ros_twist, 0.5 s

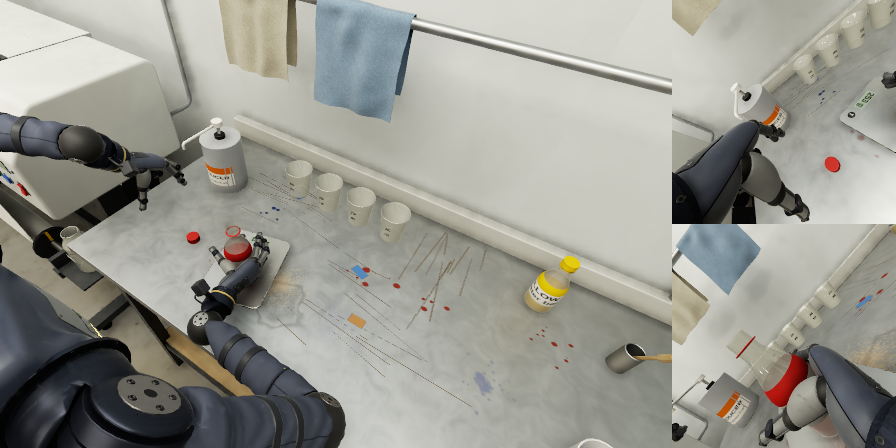R 469 65 86, 59 80 -4, 80 -59 3, 96, tips 15 -13 123, 21 105 124, 4 106 125, -12 106 122, -28 105 102. L 448 277 163, 0 0 -100, -100 0 0, 96, tips 15 12 123, 24 -105 124, 6 -106 126, -10 -40 66, -21 -39 60. Camera 107 -422 781, 59 34 -73, 53 -84 4

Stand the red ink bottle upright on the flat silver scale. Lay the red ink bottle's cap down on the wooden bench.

right_twist: {linear: {x: -0.061, y: -0.082, z: 0.013}, angular: {x: 0.00, y: 0.00, z: 0.00}}
right_gripper: {position: 0.096}
right_thumb: {thumb_x: 0.000, thumb_y: 0.000, thumb_z: 0.000}
right_index: {index_x: 0.000, index_y: 0.002, index_z: 0.000}
right_middle: {middle_x: 0.000, middle_y: 0.000, middle_z: 0.000}
right_ring: {ring_x: 0.000, ring_y: 0.000, ring_z: 0.000}
right_little: {little_x: 0.000, little_y: 0.000, little_z: 0.000}
left_twist: {linear: {x: 0.000, y: 0.000, z: 0.000}, angular: {x: 0.00, y: 0.00, z: 0.00}}
left_gripper: {position: 0.096}
left_thumb: {thumb_x: 0.000, thumb_y: 0.000, thumb_z: 0.000}
left_index: {index_x: 0.000, index_y: 0.000, index_z: 0.000}
left_middle: {middle_x: 0.000, middle_y: 0.000, middle_z: 0.000}
left_ring: {ring_x: 0.000, ring_y: 0.000, ring_z: 0.000}
left_little: {little_x: 0.000, little_y: 0.000, little_z: 0.000}
